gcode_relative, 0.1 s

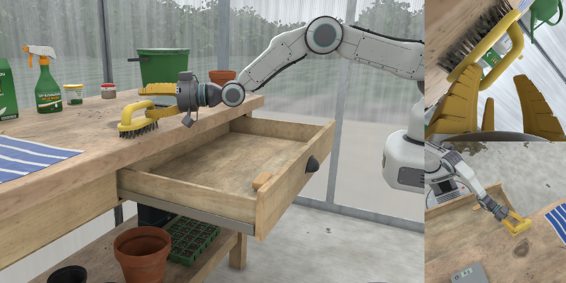R 775 324 250, 91 41 -7, -32 81 49, 67. Camera 144 1074 411, 47 -84 -28, -87 -49 1

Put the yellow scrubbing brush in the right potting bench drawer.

G91 G1 X-2.1 Y-17.8 Z0.0 A0.1 B-0.2 C-1.1 S66.4
